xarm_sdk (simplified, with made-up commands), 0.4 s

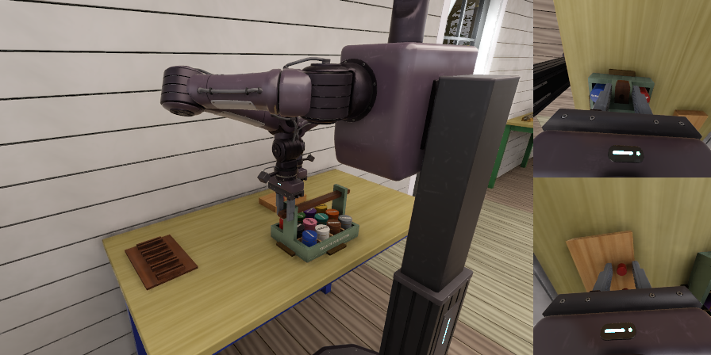R 523 -115 43, 0 0 -100, -100 0 0, 36. L 275 143 136, 0 0 -100, 100 0 0, 36. Base. Camera -340 669 575, 75 -55 -37, -60 -80 0
right.set_servo_cartesian([523.4, -115.0, 42.9, 179.8, -0.1, -89.9])
right.set_gripper_position(274)
left.set_servo_cartesian([274.9, 143.0, 135.7, -179.9, 0.0, 90.3])
left.set_gripper_position(281)
base.move(0.0, 0.0, 0.0)

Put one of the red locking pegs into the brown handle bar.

right.set_servo_cartesian([523.2, -115.2, 42.8, 179.8, -0.1, -89.9])
right.set_gripper_position(0)
base.move(-0.1, 0.0, 0.0)
